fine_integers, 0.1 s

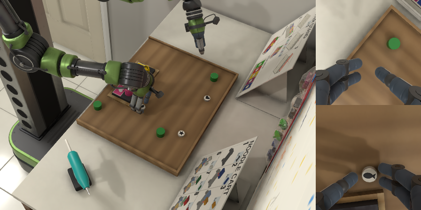R 508 -36 41, 0 -3 -100, -3 -100 3, 30, tips 0 -24 145, 12 23 147, -12 23 146. L 594 259 134, 21 15 -97, 56 -83 0, 19, tips 0 19 146, 12 -18 147, -12 -18 146. Base. Camera 962 -787 1201, -28 54 -80, 87 50 3
50841,-3559,4120,31107,-478,-47,3013,0,-2425,14520,1151,2311,14672,-1152,2284,14649,59353,25945,13394,-29023,-8975,-3765,1942,0,1878,14585,1152,-1761,14656,-1151,-1786,14621,0,0,0

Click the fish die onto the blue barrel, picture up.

50869,-3572,3567,31108,-486,-38,3044,0,-2455,14509,1152,2331,14668,-1151,2385,14642,59357,25947,13396,-29021,-8975,-3767,1968,0,1887,14581,1151,-1829,14647,-1152,-1772,14625,3,-3,2
